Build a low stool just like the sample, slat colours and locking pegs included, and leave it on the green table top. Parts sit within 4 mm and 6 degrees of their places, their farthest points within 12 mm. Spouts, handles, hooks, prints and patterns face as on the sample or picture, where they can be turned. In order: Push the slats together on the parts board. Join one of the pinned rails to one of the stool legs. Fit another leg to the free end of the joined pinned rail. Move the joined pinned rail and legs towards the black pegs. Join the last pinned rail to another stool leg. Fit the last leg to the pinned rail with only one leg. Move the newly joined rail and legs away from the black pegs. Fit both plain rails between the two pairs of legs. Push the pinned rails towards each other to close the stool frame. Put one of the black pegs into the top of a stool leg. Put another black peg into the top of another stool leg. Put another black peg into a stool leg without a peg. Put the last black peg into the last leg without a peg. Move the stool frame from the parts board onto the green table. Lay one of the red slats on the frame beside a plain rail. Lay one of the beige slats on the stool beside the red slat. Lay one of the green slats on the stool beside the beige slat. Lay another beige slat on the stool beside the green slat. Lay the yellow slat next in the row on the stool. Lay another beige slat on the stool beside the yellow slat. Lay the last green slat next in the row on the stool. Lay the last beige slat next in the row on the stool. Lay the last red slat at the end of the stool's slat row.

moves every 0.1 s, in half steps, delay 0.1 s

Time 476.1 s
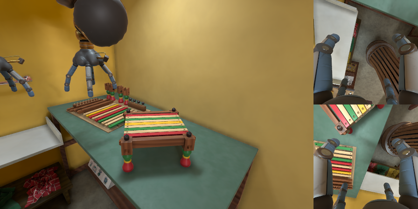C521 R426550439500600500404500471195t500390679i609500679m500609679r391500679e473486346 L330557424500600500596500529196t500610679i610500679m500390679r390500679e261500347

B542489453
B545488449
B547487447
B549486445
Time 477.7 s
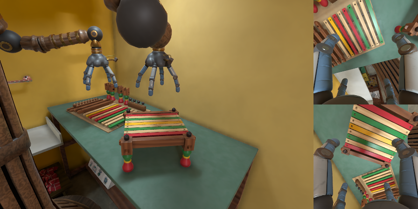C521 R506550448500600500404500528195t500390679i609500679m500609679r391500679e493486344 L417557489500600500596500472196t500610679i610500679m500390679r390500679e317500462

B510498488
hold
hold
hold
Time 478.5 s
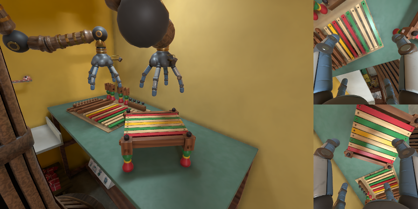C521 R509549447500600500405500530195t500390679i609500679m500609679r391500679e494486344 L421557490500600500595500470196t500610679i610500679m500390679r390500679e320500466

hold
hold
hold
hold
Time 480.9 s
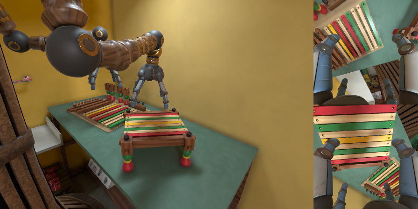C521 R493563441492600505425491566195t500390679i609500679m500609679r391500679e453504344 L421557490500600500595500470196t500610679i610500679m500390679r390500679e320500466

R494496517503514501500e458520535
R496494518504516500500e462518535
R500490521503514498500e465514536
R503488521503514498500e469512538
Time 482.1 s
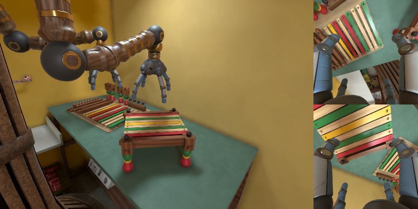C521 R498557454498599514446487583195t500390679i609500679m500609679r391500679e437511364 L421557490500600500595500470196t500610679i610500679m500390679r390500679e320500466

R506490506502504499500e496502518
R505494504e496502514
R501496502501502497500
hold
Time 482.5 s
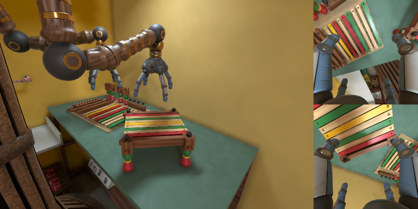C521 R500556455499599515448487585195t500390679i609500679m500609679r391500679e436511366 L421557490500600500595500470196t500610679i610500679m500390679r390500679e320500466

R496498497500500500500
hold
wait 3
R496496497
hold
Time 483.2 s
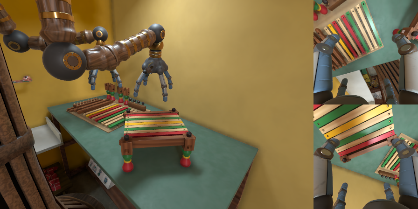C521 R500556455499599515448487585195t500390679i609500679m500609679r391500679e436511366 L421557490500600500595500470196t500610679i610500679m500390679r390500679e320500466

hold
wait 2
R496498500
R494498501
R491500505501502502500
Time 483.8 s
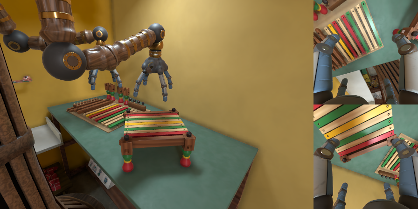C521 R499555455499599515448487585195t500390679i609500679m500609679r391500679e436511366 L421557490500600500595500470196t500610679i610500679m500390679r390500679e320500466

R490502508e494504517
R489502509499502503500e492504523
R486502512500502504500e495502524
R486502517500502504500e497502523
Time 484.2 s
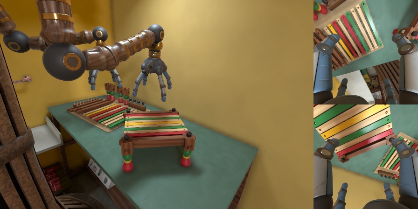C521 R498556457497599515450486585195t500390679i609500679m500609679r391500679e435512369 L421557490500600500595500470196t500610679i610500679m500390679r390500679e320500466

R485502518500502504500e496502525
R486500519500502504500e497502527
R488498520500504504500e499500531
R489498522500504504500e500500532
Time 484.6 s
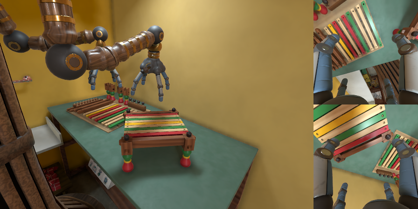C521 R495557462494599515452484586195t500390679i609500679m500609679r391500679e434512374 L421557490500600500595500470196t500610679i610500679m500390679r390500679e320500466

R491498525499504503500e502500533
R494496526499502503500e505500534
R496494525499502503500e507500533
R500492525499504503500e510500534
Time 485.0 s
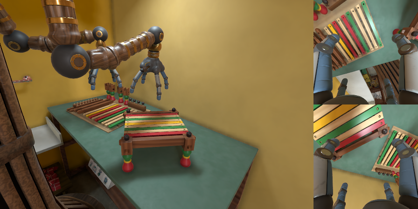C521 R494557467492599515455483588195t500390679i609500679m500609679r391500679e434512380 L421557490500600500595500470196t500610679i610500679m500390679r390500679e320500466

R504492523499504503500
R505492522498504501500
R509490520
R512490518498502501500
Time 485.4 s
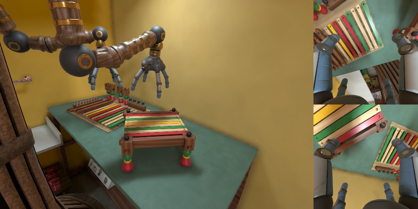C521 R495555473491599514458483589195t500390679i609500679m500609679r391500679e437512387 L421557490500600500595500470196t500610679i610500679m500390679r390500679e320500466

R513490516497504499500
R514490513e522496520
R515490510497502499500
R523490508497504499500
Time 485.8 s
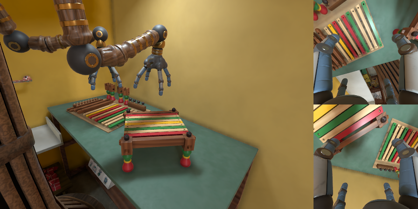C521 R498554476491599513459485590195t500390679i609500679m500609679r391500679e440511391 L421558490500600500595500470196t500610679i610500679m500390679r390500679e320500466

R525488509496504497500
R518490504496502497500e526496513
R513494502496502497500e523496508
R515494498
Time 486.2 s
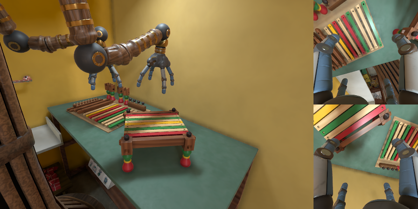C521 R503552478492599510461488591195t500390679i609500679m500609679r391500679e445510393 L421558490500600500595500470196t500610679i610500679m500390679r390500679e320500466

R511494499499502498500
R509494500
R506496499499500498500
R502496499
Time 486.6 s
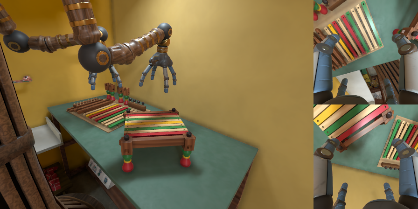C521 R506551478494599509462489592195t500390679i609500679m500609679r391500679e447510395 L421557490500600500595500470196t500610679i610500679m500390679r390500679e320500466

hold
R497498499
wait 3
R497496499
R498494505
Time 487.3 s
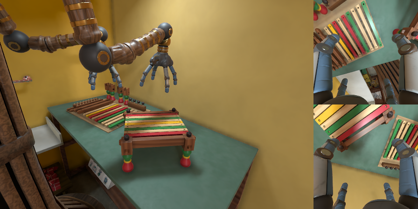C521 R507551478494599508462490592195t500390679i609500679m500609679r391500679e447510395 L421557490500600500595500470196t500610679i610500679m500390679r390500679e320500466

R498490513502498499500e519496505
R496488518502496499500e522496506
R498486522502496499500e521494509
R495482528503494498500e525494511
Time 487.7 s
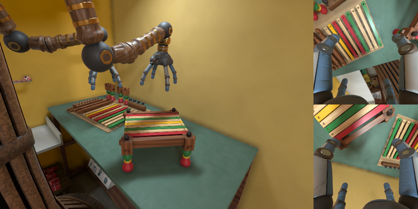C521 R507550481494599509460489591195t500390679i609500679m500609679r391500679e450509396 L421557490500600500595500470196t500610679i610500679m500390679r390500679e320500466

R497480531505494497500e528492509
R499480531503492498500e533492509
R499478528503490498500e537490509
R498482526503490496500e540490505
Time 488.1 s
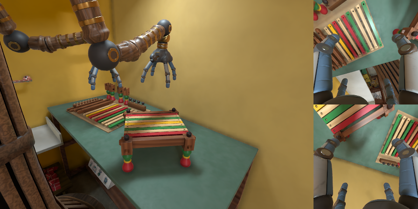C521 R507546489495599511455488589195t500390679i609500679m500609679r391500679e457507397 L421557490500600500595500470196t500610679i610500679m500390679r390500679e320500466

R499484523503492496500e540488503
R498488517501492497500e543486499
R499492510498490497500e544486496
R500498504496490497500e543486494
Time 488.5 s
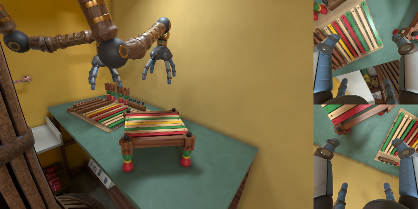C521 R508543494497599511449489585195t500390679i609500679m500609679r391500679e465505397 L421557490500600500595500470196t500610679i610500679m500390679r390500679e320500466

R500502500496492497500e544486492
R501504493496494497500e542486488
R499508487495494498500e538488486
R500512484495494498500e536486487
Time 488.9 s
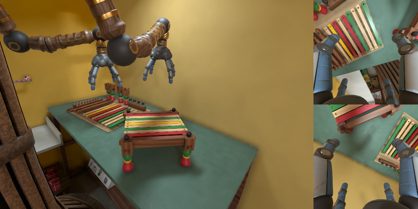C521 R508544493499600507443494582195t500390679i609500679m500609679r391500679e473502394 L421557490500600500595500470196t500610679i610500679m500390679r390500679e320500466

R501514481495494498500e533486486
R500512479493496499500e530488488
R498512480493496499500e526490490
R497510483e521492493
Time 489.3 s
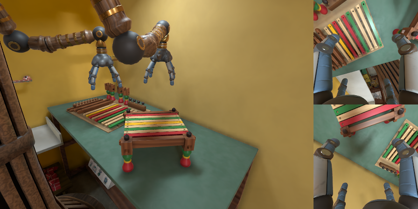C521 R509548489500600502440498580195t500390679i609500679m500609679r391500679e479501390 L421558490500600500595500470196t500610679i610500679m500390679r390500679e320500466

R498506488498498501500e516492496
R498502492
R498500497497500499500
hold
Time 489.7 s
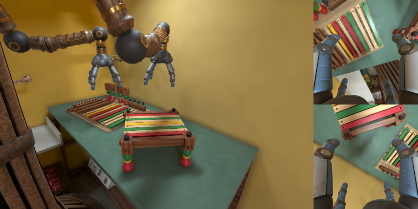C521 R509549487500600500439500579195t500390679i609500679m500609679r391500679e480500389 L421557490500600500595500470196t500610679i610500679m500390679r390500679e320500466

R497498499500500500500
R496498497
hold
hold
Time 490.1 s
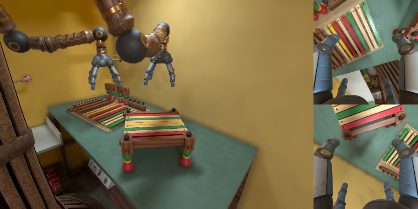C521 R509549487500600500439500579195t500390679i609500679m500609679r391500679e480500389 L421557490500600500595500470196t500610679i610500679m500390679r390500679e320500466

Re507502505 Le504502507
Re509506504 L497498499e504508507
R497496499e510510506 Le505512509
Re511514508 Le504514511
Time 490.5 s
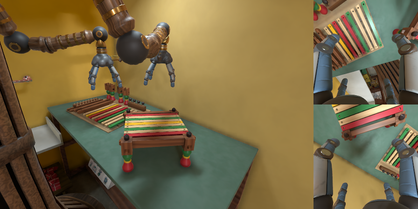C521 R509549487500600500439500579195t500390679i609500679m500609679r391500679e481502389 L421557490500600500595500470196t500610679i610500679m500390679r390500679e320502466

Re513516507 Le504518511
Re515520506 L497496499e505520513
R498496497e516522507 Le506524515
Re517524509 Le506526515
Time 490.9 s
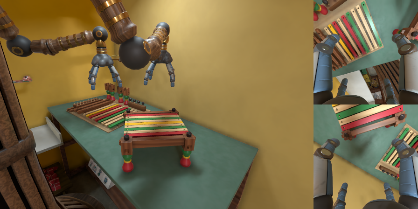C521 R509549487500600500439500579195t500390679i609500679m500609679r391500679e483507389 L421557490500600500595500470196t500610679i610500679m500390679r390500679e321507468

Re517526511 Le507528517
Re517528511 Le508530518
Re522526511 Le510530517
Re535518506 Le510528517
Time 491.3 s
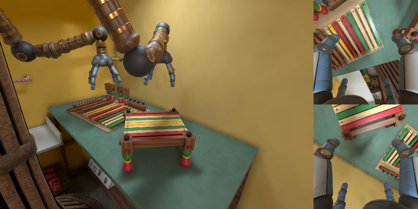C521 R509549487500600500439500579195t500390679i609500679m500609679r391500679e487513391 L421557490500600500595500470196t500610679i610500679m500390679r390500679e322514471

Re552506499 Le510528517
Re560500496 Le510528517
Re558498497 Le510526522
Re553500500 Le507518533
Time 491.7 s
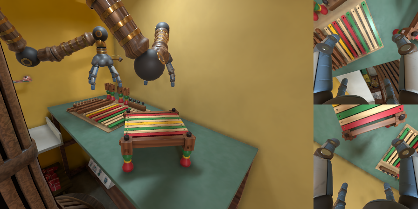C521 R509549487501600500439500579195t500390679i609500679m500609679r391500679e498515389 L421557490500600500595500470196t500610679i610500679m500390679r390500679e323521474

Re548500503 Le501508547
Re543502503 Le499504551
Re540502505 Le501504547
Re535504506 Le504504544
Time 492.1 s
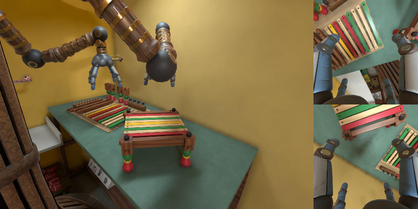C521 R509549487501600500439500579195t500390679i609500679m500609679r391500679e508515389 L421557490500600500595500470196t500610679i610500679m500390679r390500679e323523484

Re532506508 Le505504541
Re527506508 Le503504535
R497498499e522502506 L497500499e504502528
R497500499e517500506 Le503500521
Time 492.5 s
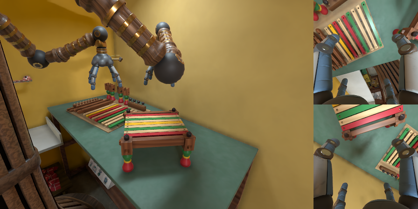C521 R509549487500600500439500579195t500390679i609500679m500609679r391500679e513517390 L421557490500600500595500470196t500610679i610500679m500390679r390500679e324524492

Re512500505 L496500497e503500514
L496500497e503500510
Le502500508
hold
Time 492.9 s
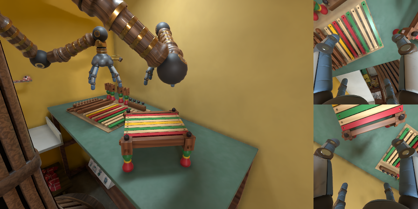C521 R509549487500600500439500579195t500390679i609500679m500609679r391500679e515517390 L421557490500600500595500470196t500610679i610500679m500390679r390500679e324524494

hold
hold
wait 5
R494500497t500505500i495500500m500495500r505500500e507490501 L495500503500510500500
R487502498500502500500t500511500i489500500m500489500r511500500e512484498 L490504508499524498500
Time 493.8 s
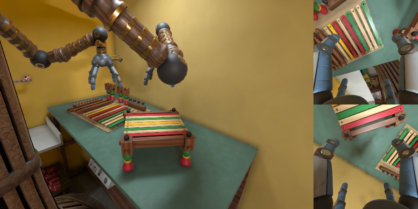C521 R509550487500600500439500579195t500391679i609500679m500609679r391500679e516517390 L421557490500600500595500469196t500610679i610500679m500390679r390500679e323524495

R481506499500506500500t500511500i489500500m500489500r511500500e515482498 L486506517498542497500e475476525
R473510497500508500500t500509500i489500500m500489500r511500500e517482497 L481508524498560497500e462448551
R464516497500510500500t500506500i489500500m500489500r511500500e514484497 L478510531500572496500e457438554
R455520498500512500500t500505500i489500500m500489500r511500500e511486499 L476512534500580496500e456448540
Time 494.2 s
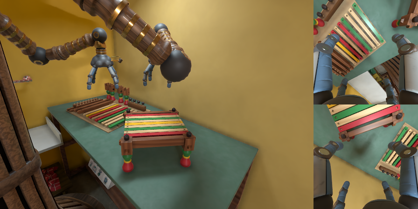C521 R505552487500600500443500582171t500404679i595500679m500595679r405500679e519513389 L418559494501600499576498435196t500610679i610500679m500390679r390500679e315515503

R448524497500516500500t500506500i489500500m500489500r511500500e514482501 L475512532499582494500e459458530
R442526495500518500500t500507500i489500500m500489500r511500500e518476504 L476512532499582494500e462460526
R441528496501518502500t500508500i489500500m500489500r511500500e518472508 L477512533501582493500e463460523
R441530496501518502500t500508500i489500500m500489500r511500500e518470513 L476512534501582493500e466462521
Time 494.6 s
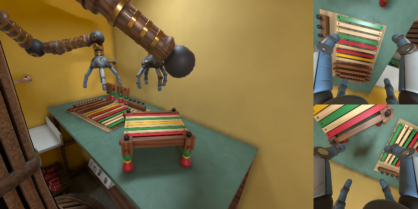C521 R493558486501600500454501589149t500412679i581500679m500581679r419500679e522508389 L414563502504600497522496403196t500610679i610500679m500390679r390500679e306505509

R440528495501518502500t500509500i489500500m500489500r511500500e518470520 L475512532501582493500e467464519
R438528496501518502500t500509500i489500500m500489500r511500500e514474524 L477512533502582492500e470464517
R441528496501518502500t500509500i488500500m500488500r512500500e498496524 L477512533504582491500e472464516
R442528495500516500500t500509500i488500500m500488500r512500500 L476510532505582493500e473466513
